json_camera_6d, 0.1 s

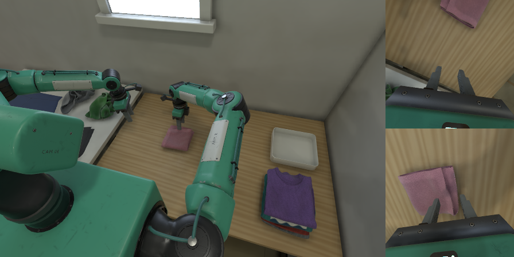R -63 -23 1077, 1 74 68, 25 -66 71, 46. L -301 -60 978, 15 66 74, 5 74 -67, 38. Base. Camera 871, -5 -64 -77
{"right": {"position": [-0.063, -0.023, 1.077], "rotation": [-0.967, -0.168, 0.190, 0.253, -0.657, 0.710], "gripper": 0.046}, "left": {"position": [-0.301, -0.060, 0.978], "rotation": [0.988, -0.139, -0.073, 0.054, 0.737, -0.673], "gripper": 0.038}, "base": [0.000, 0.000, 0.000]}

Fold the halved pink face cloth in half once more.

{"right": {"position": [-0.064, -0.016, 1.087], "rotation": [-0.968, -0.158, 0.194, 0.249, -0.660, 0.709], "gripper": 0.046}, "left": {"position": [-0.301, -0.060, 0.977], "rotation": [0.988, -0.139, -0.073, 0.054, 0.737, -0.673], "gripper": 0.038}, "base": [0.000, 0.000, 0.000]}
